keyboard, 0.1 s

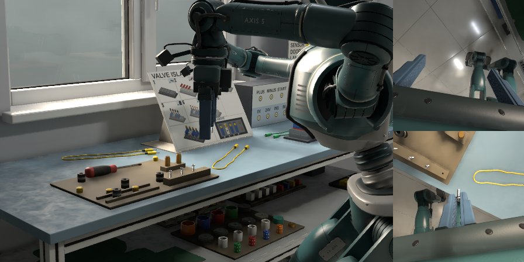R 51 303 1640, -1 100 -1, 4 1 100, 8. L 23 217 1072, 0 100 0, 8 0 100, 110. Base. Camera 475, 0 21 98, 100 -1 0

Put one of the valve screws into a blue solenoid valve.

R> d14 r1 w26 x8
